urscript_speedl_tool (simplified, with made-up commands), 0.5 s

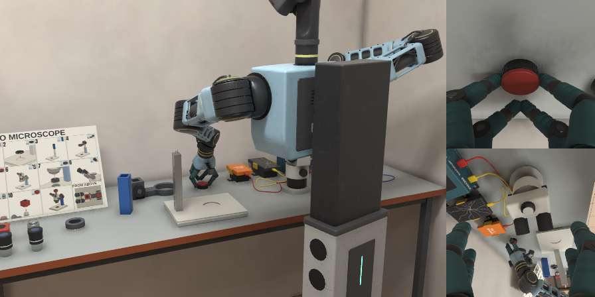R 323 336 1715, -42 91 -2, 7 1 -100, 112, tips 19 -65 132, 19 66 131, -19 65 131, -19 -66 131. L -93 582 1746, -16 91 39, -93 0 -36, 37, tips 19 26 131, 19 -27 131, -19 -5 131, -19 5 131. Base. Camera 607, 0 25 97, 100 1 0

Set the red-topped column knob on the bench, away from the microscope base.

right: speedl(in_tool([0.022, 0.000, -0.036, 0.04, 0.00, 0.10]), a=5)
right: rq_move(0)
right: set_thumb([0.000, 0.000, 0.000])
right: set_index([0.000, 0.000, 0.000])
right: set_middle([0.000, 0.000, 0.000])
right: set_ring([0.000, 0.000, 0.000])
left: speedl(in_tool([0.000, 0.000, 0.000, 0.00, 0.00, 0.00]), a=5)
left: rq_move(141)
left: set_thumb([0.000, 0.037, 0.006])
left: set_index([0.000, -0.050, 0.010])
left: set_middle([0.000, -0.050, 0.015])
left: set_ring([0.000, 0.048, 0.015])
set_base([0.000, 0.000, 0.000])
